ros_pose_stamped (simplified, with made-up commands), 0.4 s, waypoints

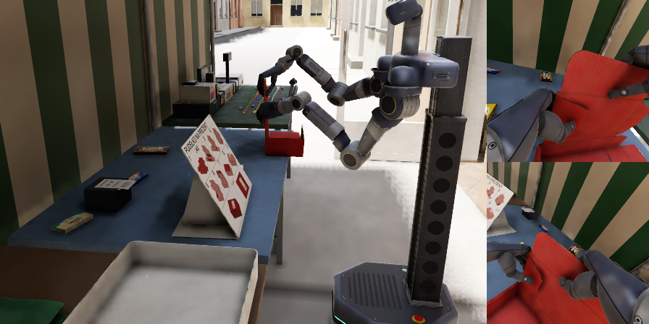R 593 -243 1055, 9 28 -96, 90 39 20, 0, tips 23 46 123, 20 56 126, 4 52 125, -12 46 120, -27 48 108. L 580 -166 977, 23 -79 -56, -97 -21 -11, 4, tips 16 -38 123, 22 -57 125, 5 -56 125, -12 -57 121, -27 -57 109. Base. Camera 318 1761 1398, 18 -93 -31, -98 -18 -1
right_pose: {position: {x: 0.5926, y: -0.2425, z: 1.0549}, orientation: {x: -0.531, y: -0.834, z: -0.145, w: 0.036}}
right_gripper: {position: 0.0000}
right_thumb: {thumb_x: 0.0228, thumb_y: 0.0455, thumb_z: 0.1225}
right_index: {index_x: 0.0199, index_y: 0.0562, index_z: 0.1259}
right_middle: {middle_x: 0.0044, middle_y: 0.0515, middle_z: 0.1245}
right_ring: {ring_x: -0.0124, ring_y: 0.0464, ring_z: 0.1202}
right_little: {little_x: -0.0268, little_y: 0.0485, little_z: 0.1083}
left_pose: {position: {x: 0.5803, y: -0.1656, z: 0.9765}, orientation: {x: 0.672, y: -0.575, z: 0.390, w: 0.256}}
left_gripper: {position: 0.0035}
left_thumb: {thumb_x: 0.0156, thumb_y: -0.0380, thumb_z: 0.1229}
left_index: {index_x: 0.0217, index_y: -0.0565, index_z: 0.1253}
left_middle: {middle_x: 0.0046, middle_y: -0.0564, middle_z: 0.1253}
left_ring: {ring_x: -0.0120, ring_y: -0.0572, ring_z: 0.1210}
left_little: {little_x: -0.0274, little_y: -0.0574, little_z: 0.1090}
base: {forward: 0.0000, left: 0.0000, turn_left: 0.000}

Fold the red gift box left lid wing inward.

right_pose: {position: {x: 0.5925, y: -0.2419, z: 1.0481}, orientation: {x: -0.533, y: -0.833, z: -0.144, w: 0.038}}
right_thumb: {thumb_x: 0.0191, thumb_y: 0.0719, thumb_z: 0.1078}
right_index: {index_x: 0.0196, index_y: 0.0342, index_z: 0.1153}
right_middle: {middle_x: 0.0047, middle_y: 0.0454, middle_z: 0.1214}
right_ring: {ring_x: -0.0114, ring_y: 0.0433, ring_z: 0.1192}
right_little: {little_x: -0.0268, little_y: 0.0483, little_z: 0.1082}
left_pose: {position: {x: 0.5802, y: -0.1665, z: 0.9742}, orientation: {x: 0.673, y: -0.576, z: 0.388, w: 0.256}}
left_gripper: {position: 0.0000}
left_thumb: {thumb_x: 0.0184, thumb_y: -0.0662, thumb_z: 0.1098}
left_index: {index_x: 0.0193, index_y: -0.0385, index_z: 0.1172}
left_middle: {middle_x: 0.0042, middle_y: -0.0474, middle_z: 0.1210}
left_ring: {ring_x: -0.0118, ring_y: -0.0556, ring_z: 0.1203}
left_little: {little_x: -0.0270, little_y: -0.0565, little_z: 0.1093}
base: {forward: 0.0005, left: 0.0001, turn_left: 0.000}
